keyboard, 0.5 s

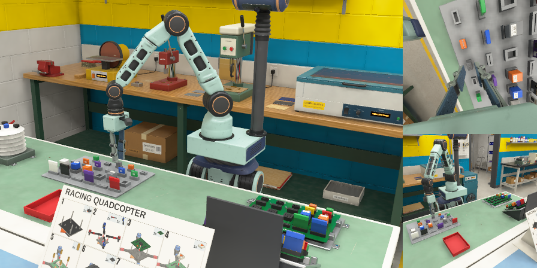R -331 681 1727, 1 100 1, -48 1 -88, 28. Base. Camera 744, 1 32 95, 100 -2 0

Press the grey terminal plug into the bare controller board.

> f16
